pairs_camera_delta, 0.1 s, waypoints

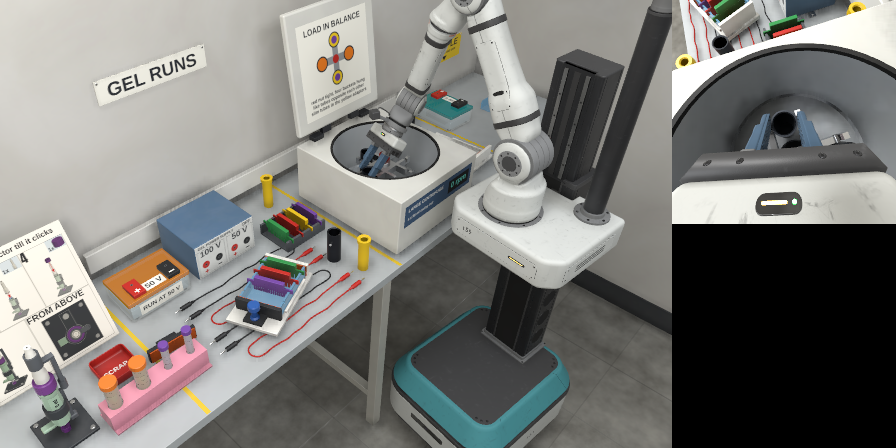R 92 -157 1727, -51 82 26, -53 -54 66, 37. Base. Camera 1117, 0 -78 -63

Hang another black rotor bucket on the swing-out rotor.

position x=+0 y=+0 z=+0 rotation rx=+0.0 ry=+0.6 rz=-0.1 grip=+11 | base forward=+0 left=+0 turn_left=+0.0
